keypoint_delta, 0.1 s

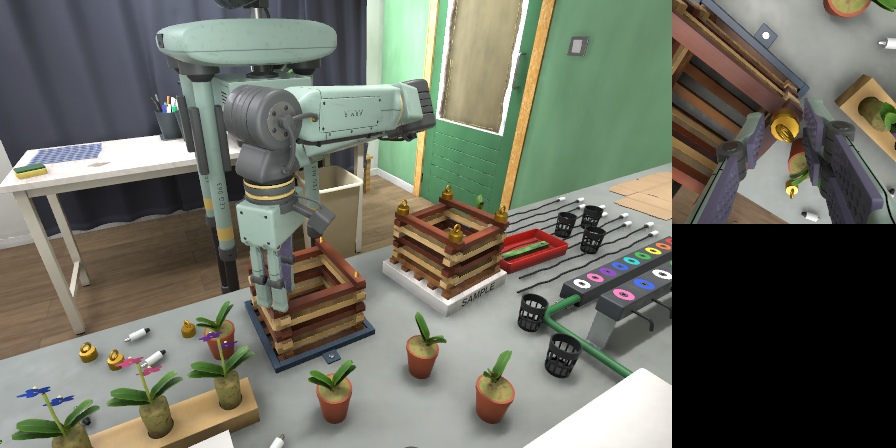R -86 333 441, 0 100 0, -37 0 -93, 32. Base. Camera 471, -1 46 89, 100 1 0

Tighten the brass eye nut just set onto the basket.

R500500500473500503528500497 B500500500
